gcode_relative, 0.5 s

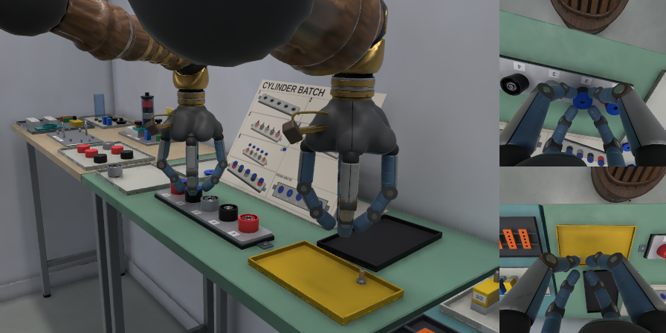R 519 -384 114, 0 0 -100, 71 70 0, 23, tips 0 -21 179, 21 0 178, 0 21 178, -21 0 179. L 521 66 54, 0 0 -100, -85 53 0, 36, tips 0 28 178, 28 0 178, 0 -28 178, -28 0 178. Base. Camera 11 -828 371, 58 77 -26, 80 -60 1

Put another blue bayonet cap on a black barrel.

T1 G91 G1 X-0.3 Y-0.1 Z0.2 A0.0 B0.0 C0.0 S22.5
T2 G91 G1 X2.2 Y0.5 Z-1.9 A0.2 B0.3 C-5.3 S21.0
T2 M100 (index) 0.9 1.0 0.3
